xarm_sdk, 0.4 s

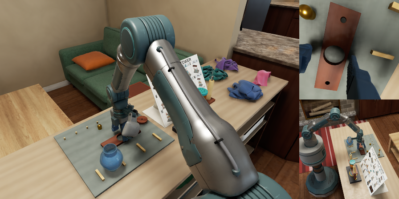R 609 12 43, -9 -2 -100, -97 -23 10, 74. Base. Camera -33 223 713, 73 -39 -56, -47 -88 0
arm.set_servo_cartesian([608.9, 11.7, 42.7, 174.5, 0.0, -76.6])
arm.set_gripper_position(702)
base.move(0.0, 0.0, 0.0)

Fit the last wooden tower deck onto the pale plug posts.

arm.set_servo_cartesian([609.0, 11.1, 25.5, 174.5, 0.0, -76.1])
base.move(0.1, -0.2, 0.0)
